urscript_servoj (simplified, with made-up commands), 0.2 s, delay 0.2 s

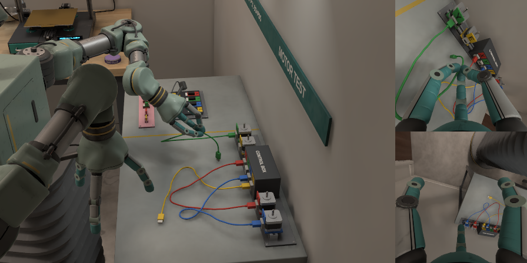R joints 113 51 -78 117 -116 139 109, 381 -244 296, 0 0 -100, 0 100 0, 142, tips 0 -82 147, 71 41 147, -71 41 147. L joints 83 65 -95 141 60 -95 -64, 490 288 113, 73 5 -68, 68 5 73, 0, tips 0 5 148, 9 -4 149, -6 -3 149. Torso joints 366. Base. Camera 650 -931 914, -11 83 -55, 99 13 -1
right: servoj([1.9668, 0.8915, -1.3697, 2.0410, -2.0262, 2.4255, 1.8964])
right: rq_move(0)
right: set_thumb([0.000, -0.082, 0.147])
right: set_index([0.071, 0.041, 0.147])
right: set_middle([-0.071, 0.041, 0.147])
left: servoj([1.4489, 1.1431, -1.6592, 2.4551, 1.0554, -1.6537, -1.1245])
left: rq_move(255)
left: set_thumb([0.000, 0.005, 0.148])
left: set_index([0.009, -0.004, 0.149])
left: set_middle([-0.006, -0.003, 0.149])
set_torso([0.366])
set_base([0.000, 0.000, 0.0000])

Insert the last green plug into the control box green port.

left: servoj([1.3082, 1.1343, -1.7115, 2.4688, 0.8678, -1.6574, -1.0496])
left: rq_move(248)
left: set_thumb([0.000, -0.007, 0.141])
left: set_index([-0.008, 0.005, 0.139])
left: set_middle([0.011, 0.007, 0.138])
set_base([0.000, 0.000, -0.0002])
